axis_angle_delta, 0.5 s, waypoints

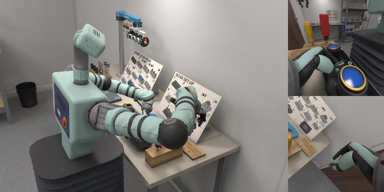R 440 -301 1083, 0 0 -100, 100 9 0, 8, tips 12 25 105, 13 53 106, 6 37 62. L 343 61 886, -70 -5 -71, -3 100 -4, 1, tips 13 -30 104, 13 -50 105, 6 -38 53. Base. Camera -282 -1057 1746, 45 77 -46, 86 -50 1

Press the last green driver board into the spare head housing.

right position: 0.0 0.0 0.0; gripper: 0.7; thumb: 0.0 0.0 0.0; index: 0.0 -0.1 0.0; middle: 0.0 0.0 0.0
left position: 0.2 -0.1 -0.8; rotation: 0.80 -0.60 0.05 0.1; gripper: 0.0; thumb: 0.1 -1.2 -0.4; index: 0.2 1.1 -0.5; middle: 0.0 0.0 0.0
base: 0.0 0.0 0.0
